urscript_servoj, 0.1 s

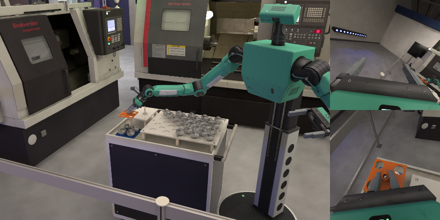R joints 14 43 7 71 -150 50 12, 644 -716 176, 63 -32 -71, -45 -89 0, 24. L joints -17 40 43 128 -88 48 -11, 487 453 501, 90 -43 -7, -39 -87 31, 110. Torso joints 857. Base. Camera 1451 995 973, -50 -77 -39, -84 55 0
servoj([0.2527, 0.7459, 0.1188, 1.2347, -2.6168, 0.8710, 0.2098]) # right
rq_move(200) # right
servoj([-0.2993, 0.6942, 0.7469, 2.2254, -1.5319, 0.8442, -0.1944]) # left
rq_move(0) # left
set_torso([0.857])
set_base([0.000, 0.000, 0.0000])

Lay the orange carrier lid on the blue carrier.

servoj([0.2792, 0.7038, 0.0975, 1.1452, -2.6219, 0.7953, 0.1593]) # right
rq_move(254) # right
servoj([-0.2998, 0.6945, 0.7490, 2.2266, -1.5308, 0.8451, -0.1934]) # left
set_base([0.000, 0.000, -0.0001])
